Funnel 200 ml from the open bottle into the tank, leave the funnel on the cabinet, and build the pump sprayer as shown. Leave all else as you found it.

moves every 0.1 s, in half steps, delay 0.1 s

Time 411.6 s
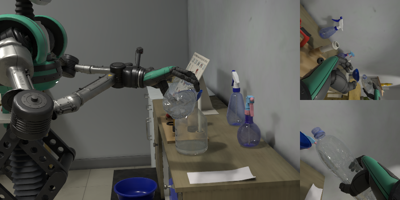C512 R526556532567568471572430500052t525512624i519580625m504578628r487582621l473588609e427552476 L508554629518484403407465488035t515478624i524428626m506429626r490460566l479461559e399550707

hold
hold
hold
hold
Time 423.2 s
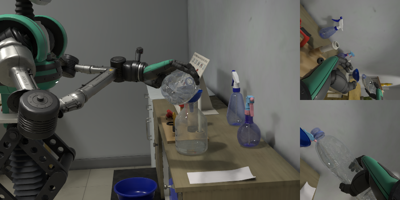C512 R526552532565565461573432508052t524512624i519580625m504578628r487582621l473588609e430553478 L508554629518484403407465488035t515478624i524428626m506429626r490460566l479461559e399550707

hold
hold
hold
hold
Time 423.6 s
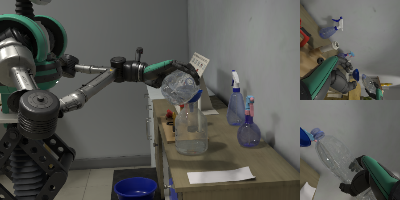C512 R526552532565565461573432508052t524512624i519580625m504578628r487582621l473588609e430553478 L508554629518484403407465488035t515478624i524428626m506429626r490460566l479461559e399550707

hold
hold
hold
hold
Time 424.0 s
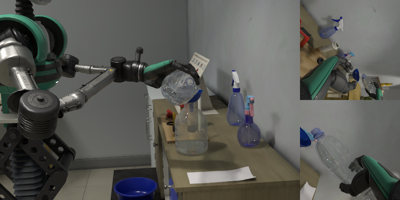C512 R526552532565565461573432508052t524512624i519580625m504578628r487582621l473588609e430553478 L508554629518484403407465488035t515478624i524428626m506429626r490460566l479461559e399550707

hold
hold
hold
hold
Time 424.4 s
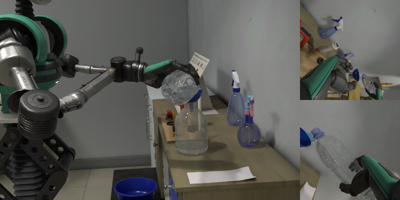C512 R526552532565565461573432508052t524512624i519580625m504578628r487582621l473588609e430553478 L508554629518484403407465488035t515478624i524428626m506429626r490460566l479461559e399550707

hold
hold
hold
R500496500
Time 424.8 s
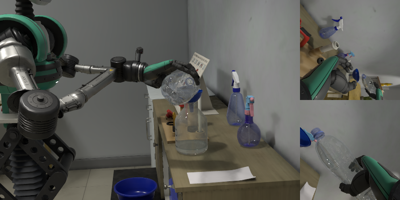C512 R526552532565565461573432508052t524512624i519580625m504578628r487582621l473588609e430553478 L508554629518484403407465488035t515478624i524428626m506429626r490460566l479461559e399550707

R500494500498500500500
R498494502
R498494502498500500500
R500494502498500500500
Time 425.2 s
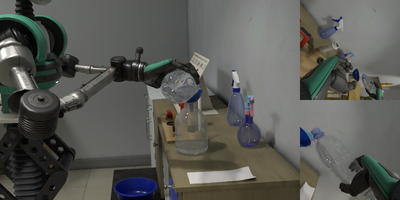C512 R526551533565565460573432509052t524512624i519580625m504578628r487582621l473588609e431553478 L508554629518484403407465488035t515478624i524428626m506429626r490460566l479461559e399550707

R500494500
R500494500498500502500
R498494500e504492496
R498494502498500500500
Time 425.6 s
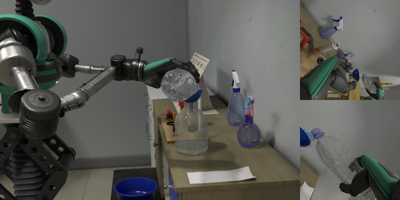C512 R526550533565564459573433510052t524512624i519580625m504578628r487582621l473588609e431552478 L508554629518484403407465488035t515478624i524428626m506429626r490460566l479461559e399550707

hold
hold
hold
hold
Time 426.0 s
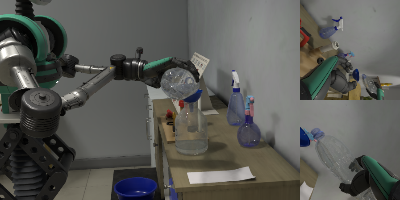C512 R526550533565564459573433511052t524512624i519580625m504578628r487582621l473588609e432552478 L508554629518484403407465488035t515478624i524428626m506429626r490460566l479461559e399550707

hold
R500496500
R500496500500500500500
hold
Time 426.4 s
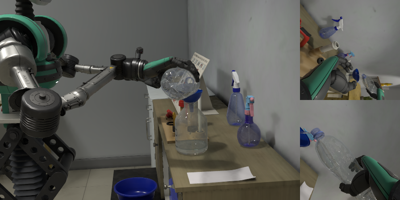C512 R526550533565564458573433511052t524512624i519580625m504578628r487582621l473589609e432552478 L508554629518484403407465488035t515478624i524428626m506429626r490460566l479461559e399550707

hold
hold
hold
hold
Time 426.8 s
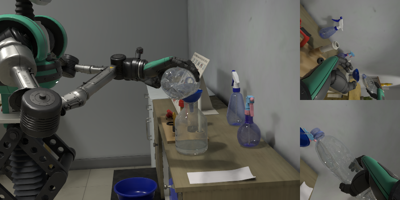C512 R526550533565564458573433511052t524512624i519580625m504578628r487582621l473589609e432552478 L508554629518484403407465488035t515478624i524428626m506429626r490460566l479461559e399550707

R498504500504500500500
R498510498508500500500
R498514498512500498500
R498516498512500496500
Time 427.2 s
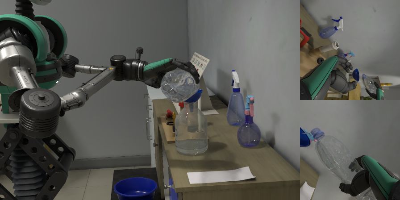C512 R526551532565565461573433509052t524512624i519580625m504578628r487582621l473589609e431552478 L508554629518484403407465488035t515478624i524428626m506429626r490460566l479461559e399550707

R498516498512500496500
R500514498512500498500
R500510498512500498500
R500506498508500498500
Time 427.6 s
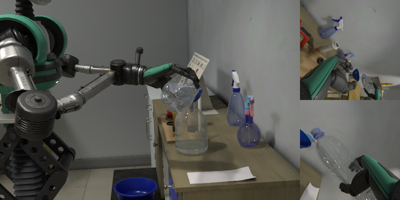C512 R526555532566567466572431503052t524512624i519580625m504578628r487582621l473588609e429553477 L508554629518484403407465488035t515478624i524428626m506429626r490460566l479461559e399550707

R498504498
R498502500502500500500
hold
hold
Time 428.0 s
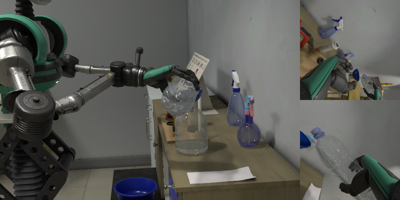C512 R526556532566568468572430501052t524512624i519580625m504578628r487582621l473588609e428553477 L508554629518484403407465488035t515478624i524428626m506429626r490460566l479461559e399550707

hold
hold
hold
hold
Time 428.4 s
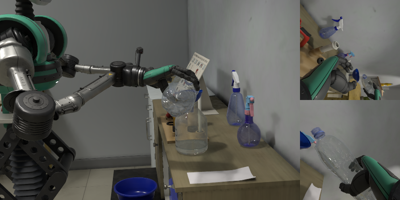C512 R526556532566568469572430501052t524512624i519580625m504578628r487582621l473588609e428553477 L508554629518484403407465488035t515478624i524428626m506429626r490460566l479461559e399550707

hold
hold
hold
hold
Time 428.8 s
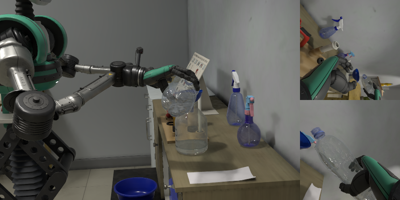C512 R526556532566568469572430501052t524512624i519580625m504578628r487582621l473588609e428553477 L508554629518484403407465488035t515478624i524428626m506429626r490460566l479461559e399550707

hold
hold
hold
hold
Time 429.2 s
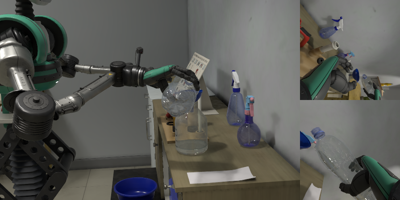C512 R526556532566568469572430501052t524512624i519580625m504578628r487582621l473588609e428553477 L508554629518484403407465488035t515478624i524428626m506429626r490460566l479461559e399550707

hold
hold
hold
hold
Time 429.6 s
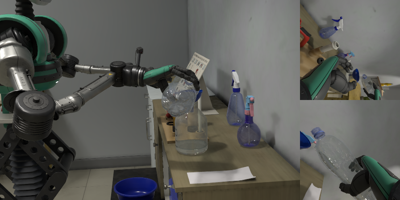C512 R526556532566568469572430501052t524512624i519580625m504578628r487582621l473588609e428553477 L508554629518484403407465488035t515478624i524428626m506429626r490460566l479461559e399550707

hold
hold
hold
hold
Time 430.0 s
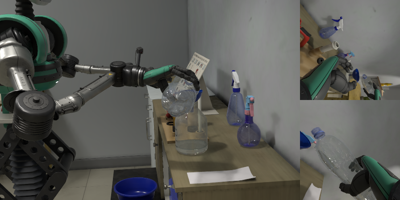C512 R526556532566568469572430501052t524512624i519580625m504578628r487582621l473588609e428553477 L508554629518484403407465488035t515478624i524428626m506429626r490460566l479461559e399550707

R500508500510500498500
R500520500522500495500
R502526500532500493500
R506526500536500493500
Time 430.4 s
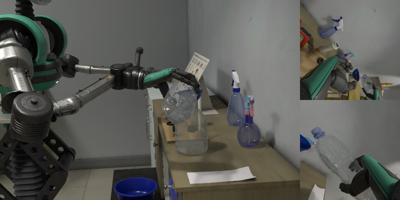C512 R526558533568570476570429493052t524512624i519580625m504578628r487582621l473588609e426554476 L508554629518484403407465488035t515478624i524428626m506429626r490460566l479461559e399550707

R514522504536500493500e490508502
R522516509534500493500
R530510511534500493500
R536508513536498493500
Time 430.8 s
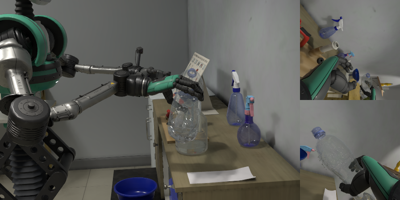C512 R529562534570571492568430477052t524512624i519580625m504578628r487582621l473588609e424556477 L508553629518484403407465488035t515478624i524428626m506429626r490460566l479461559e399550707

R538506513536498493500
R540506513534500493500
R540506513534500493500
R540506513536500493500
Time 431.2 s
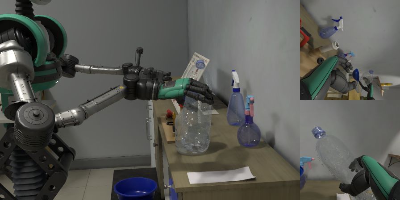C512 R538564538573567513565437457052t524512624i519580625m504578628r487582621l473588609e426561482 L508554629519484403407465488035t515478624i524428626m506429626r490460566l479461559e399550707

R538506513536500493500e513522528
R538506513534500493500e515520531
R540506515534500493500e515520533
R540508515534500493500e515522537
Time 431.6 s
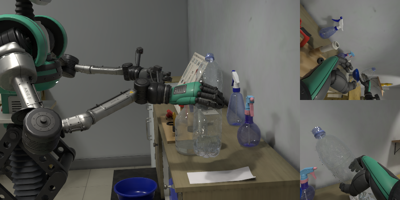C512 R545566541575559528563447444052t524512624i519580625m504578628r487582621l473588609e428566489 L508554629519484403407465488035t515478624i524428626m506429626r490460566l479461559e399550707

R540508513536500493500e515522539
R538508513536500493500e515522541
R538506515536502493500e515518543
R540508515534502493500
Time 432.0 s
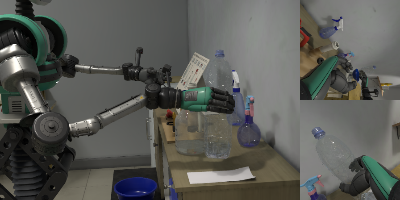C512 R555567546578545544561463430052t524512624i519580625m504578628r487582621l473588609e431571497 L508554629519484403407465488035t515478624i524428626m506429626r490460566l479461559e399550707

R540508515534500493500
R540510515534500493500
R536508513532500493500
R530506511528500495500
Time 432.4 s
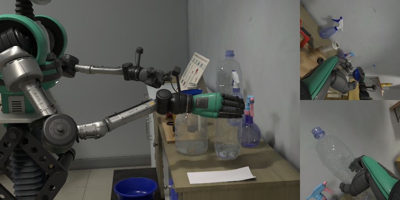C512 R563569550579529553560479423052t524512624i519580625m504578628r487582621l473588609e434574507 L508554629519484403407465488035t515478624i524428626m506429626r490460566l479461559e399550707

R516502507516500499500
R504498502506502500500
hold
hold
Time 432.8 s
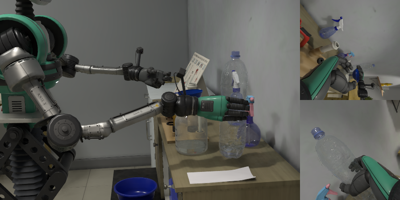C512 R566569551580523556559487421052t524512624i519580625m503578628r487582621l473589609e436575513 L508554629518484403407465488035t515478624i524428626m506429626r490460566l479461559e399550707

hold
hold
hold
hold
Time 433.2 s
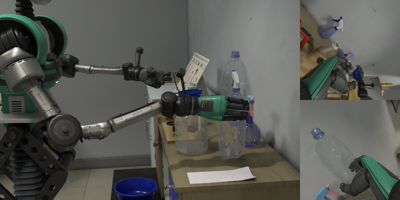C512 R566569551580523556559487421052t523512624i519580625m503578628r487582621l473589609e436575513 L508554629518484403407465488035t515478624i524428626m506429626r490460566l479461559e399550707

Rt498545487l499499500
hold
hold
hold
